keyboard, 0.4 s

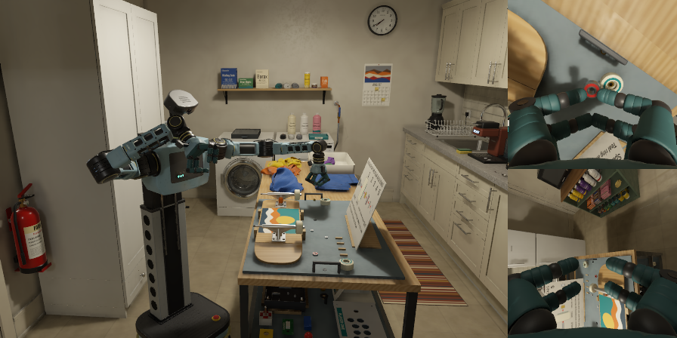R -155 346 1269, 59 61 -53, -67 74 11, 30, tips 19 -23 109, 19 23 109, -19 23 109, -19 -23 109. L 333 624 1904, 0 100 1, 90 0 43, 10, tips 19 12 109, 19 -14 109, -19 -6 107, -19 5 107. Base. Camera 738, 0 26 96, 100 1 0

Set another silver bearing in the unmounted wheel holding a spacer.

L> x10 B -15 71 -6.0
